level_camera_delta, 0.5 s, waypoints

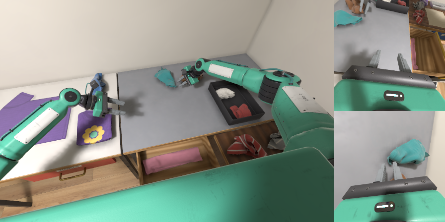R 87 650 695, -53 81 23, -46 -51 73, 21. L -212 545 411, 80 57 20, 24 0 -97, 50. Base. Head -12 54. Camera 1506, 0 81 59, 100 0 0

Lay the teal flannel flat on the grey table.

R496513507504484495497 L500500500
